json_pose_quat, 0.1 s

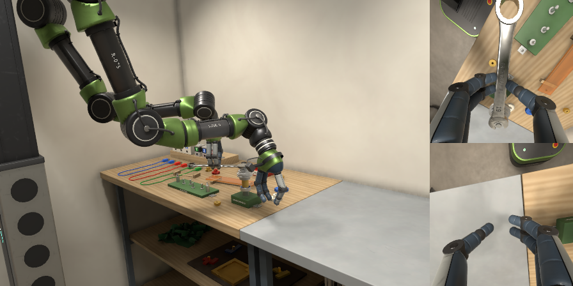R 499 -392 93, 0 1 -100, 4 100 1, 25, tips 0 -22 145, 12 21 147, -12 21 147. L 517 -105 148, -2 -4 -100, 83 55 -4, 13, tips 0 15 144, 12 -15 146, -12 -15 146. Base. Camera -257 -1136 498, 59 78 -20, 79 -61 -8
{"right": {"position": [0.499, -0.392, 0.093], "rotation": [0.001, -0.021, -1.000, -0.003], "gripper": 0.025, "thumb": [0.000, -0.022, 0.145], "index": [0.012, 0.021, 0.147], "middle": [-0.012, 0.021, 0.147]}, "left": {"position": [0.517, -0.105, 0.148], "rotation": [0.003, 0.474, 0.880, -0.022], "gripper": 0.013, "thumb": [0.000, 0.015, 0.144], "index": [0.012, -0.015, 0.146], "middle": [-0.012, -0.015, 0.146]}, "base": [0.000, 0.000, 0.000]}

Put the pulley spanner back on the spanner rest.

{"right": {"position": [0.500, -0.393, 0.093], "index": [0.012, 0.020, 0.146]}, "left": {"position": [0.521, -0.104, 0.149], "rotation": [0.006, 0.487, 0.873, -0.021], "gripper": 0.000, "thumb": [0.000, -0.017, 0.125], "index": [0.012, 0.015, 0.130], "middle": [-0.012, 0.015, 0.130]}}
